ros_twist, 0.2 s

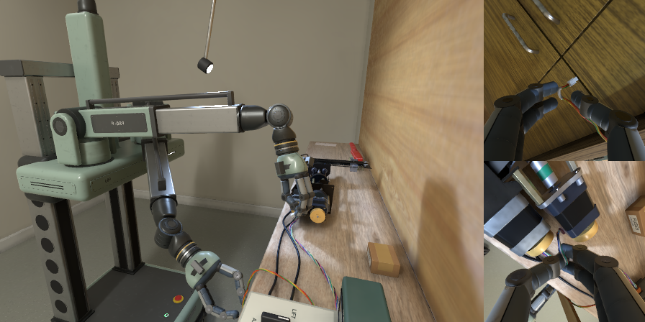R 759 -213 918, 28 -22 -93, 77 -53 35, 0, tips 0 -2 144, 12 1 146, -12 1 145. L 649 -388 751, 85 -27 -44, 51 60 62, 16, tips 0 17 145, 12 -16 147, -12 -16 147. Camera 813 -854 1224, -30 92 -27, 95 31 0

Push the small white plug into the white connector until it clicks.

right_twist: {linear: {x: 0.000, y: 0.000, z: 0.000}, angular: {x: 0.00, y: 0.00, z: 0.00}}
right_gripper: {position: 0.000}
right_thumb: {thumb_x: 0.000, thumb_y: 0.000, thumb_z: 0.000}
right_index: {index_x: 0.000, index_y: 0.000, index_z: 0.000}
right_middle: {middle_x: 0.000, middle_y: 0.000, middle_z: 0.000}
left_twist: {linear: {x: 0.009, y: -0.004, z: -0.005}, angular: {x: 0.00, y: 0.00, z: 0.00}}
left_gripper: {position: 0.016}
left_thumb: {thumb_x: 0.000, thumb_y: 0.000, thumb_z: 0.000}
left_index: {index_x: 0.000, index_y: 0.000, index_z: 0.000}
left_middle: {middle_x: 0.000, middle_y: 0.000, middle_z: 0.000}
